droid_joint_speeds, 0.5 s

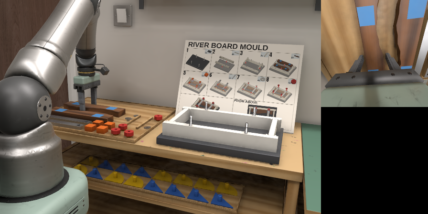R joints -8 51 24 74 -22 59 -52, 626 238 32, 0 0 -100, -100 3 0, 65. Torso joints 473. Base. Camera -430 -472 375, 90 35 -27, 36 -93 2

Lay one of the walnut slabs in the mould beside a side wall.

[0.00, -0.01, 0.00, 0.01, 0.00, -0.01, 0.00, 0.61, 0.000, 0.000, 0.000, 0.000]
